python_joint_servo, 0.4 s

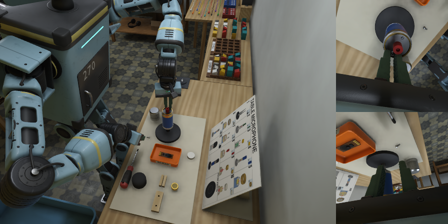R joints 83 60 -113 133 -137 31 14, 299 -128 123, 19 60 -78, -96 27 -3, 27. L joints 121 8 -129 104 -77 51 13, 391 31 180, 0 -1 -100, -95 -31 0, 8. Torso joints 501. Base. Camera 582 -687 889, -18 68 -71, 97 24 -2
right.servo_j([1.441, 1.046, -1.979, 2.316, -2.393, 0.548, 0.251])
right.gripper.move(0.027)
left.servo_j([2.104, 0.134, -2.255, 1.810, -1.338, 0.889, 0.223])
left.gripper.move(0.008)
torso.move(0.501)
base.move(0.000, 0.000, 0.000)

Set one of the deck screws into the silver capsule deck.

right.servo_j([1.442, 1.046, -1.979, 2.316, -2.392, 0.548, 0.251])
left.servo_j([2.103, 0.134, -2.257, 1.808, -1.338, 0.886, 0.244])
left.gripper.move(0.006)
